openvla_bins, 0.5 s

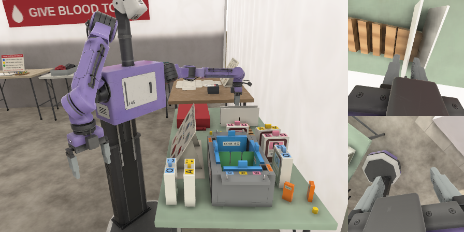R -258 158 743, 5 93 36, -69 29 -66, 94. L 443 -91 1663, 5 94 35, 7 -35 93, 26. Base. Camera 724, -5 -93 -36

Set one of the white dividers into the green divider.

128 128 128 128 128 128 255 129 129 130 128 128 128 71 128 128 128
